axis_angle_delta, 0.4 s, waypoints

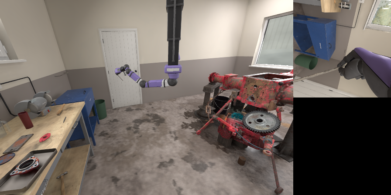R 218 787 1207, 75 43 -50, -45 89 9, 0, tips 15 49 120, 25 57 122, 5 39 119, -8 28 66, -17 31 58. Base. Camera -1340 13 1474, 91 21 -36, 20 -98 -5

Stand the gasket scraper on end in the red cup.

position: 0.0 0.1 0.1; thumb: 0.0 1.0 -0.4; index: -0.3 -1.0 -0.3; middle: 0.0 0.1 0.1; ring: -0.1 0.0 -0.3; little: 0.1 0.0 0.0
base: -4.3 8.0 7.4
